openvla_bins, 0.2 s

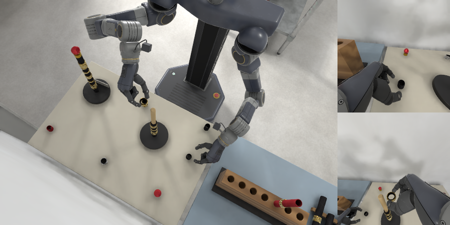R -95 -46 904, 47 66 59, -63 71 -30, 14, tips 16 27 124, 15 68 125, 7 44 67, -10 42 59, -21 41 54. L 131 194 1165, -67 17 73, 16 -92 36, 27, tips 15 -18 125, 15 -76 125, 6 -44 74, -10 -40 66, -21 -39 59. Base. Camera 1202, 4 -36 -93

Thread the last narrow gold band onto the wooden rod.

128 128 128 128 128 128 0 128 128 128 128 128 128 128 128 128 128 128 128 128 128 128 128 129 129 128 128 128 72 128 128 128 128 128 128 128 128 128 128 128 128 128 128 128 128 128 128
